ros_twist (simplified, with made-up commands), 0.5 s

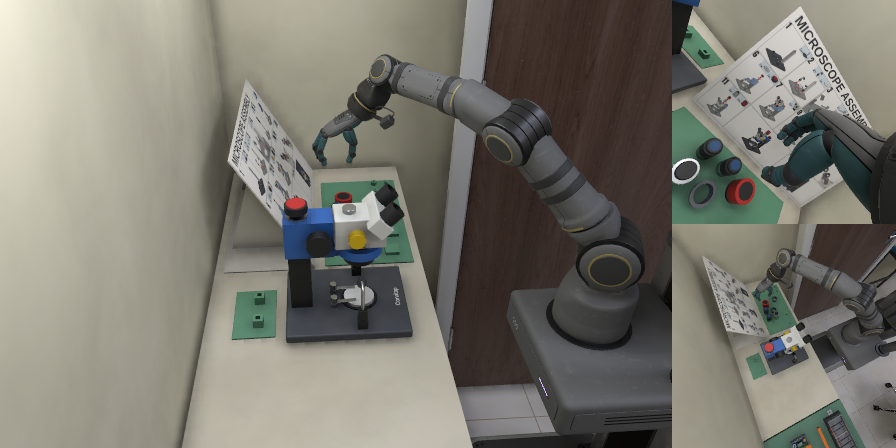R 503 -358 995, 1 -9 -100, 100 -1 1, 41, tips 13 12 104, 20 66 105, 5 66 105. Base. Camera 559 764 1597, -4 -82 -57, -100 6 -2

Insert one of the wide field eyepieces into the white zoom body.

twist: {linear: {x: 0.000, y: -0.001, z: -0.149}, angular: {x: 0.12, y: 0.02, z: 0.01}}
gripper: {position: 0.042}
thumb: {thumb_x: 0.000, thumb_y: 0.000, thumb_z: 0.000}
index: {index_x: 0.000, index_y: 0.000, index_z: 0.000}
middle: {middle_x: 0.000, middle_y: 0.000, middle_z: 0.000}
cmd_vel: {linear: {x: 0.000, y: 0.000}, angular: {z: 0.000}}
